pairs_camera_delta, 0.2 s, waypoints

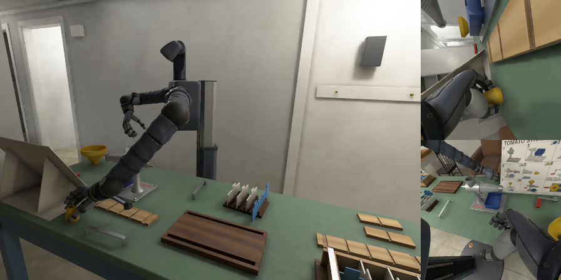R -407 -54 1234, 68 73 11, -37 47 -80, 66, tips 15 6 124, 21 88 126, 4 88 125, -12 88 122, -27 88 110. L -493 265 774, -72 68 -13, 38 25 -89, 33, tips 15 -20 124, 22 -70 125, 4 -67 125, -12 -62 122, -28 -63 109. Base. Camera 487, 3 -97 -25

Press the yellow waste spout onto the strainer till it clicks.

R: position x=+0 y=+0 z=+0 grip=+1 thumb thumb_x=-1 thumb_y=+0 thumb_z=+0 index index_x=+0 index_y=+0 index_z=+0 middle middle_x=+0 middle_y=+0 middle_z=+0 ring ring_x=+0 ring_y=+1 ring_z=+0 little little_x=-1 little_y=+2 little_z=-1 | L: position x=+0 y=-1 z=+0 rotation rx=+0.0 ry=+0.3 rz=+0.1 grip=-15 thumb thumb_x=+2 thumb_y=-21 thumb_z=-5 index index_x=-1 index_y=+16 index_z=-3 middle middle_x=-1 middle_y=+8 middle_z=-2 ring ring_x=+0 ring_y=+1 ring_z=+0 little little_x=+0 little_y=+0 little_z=+0 | base forward=+0 left=+0 turn_left=+0.0
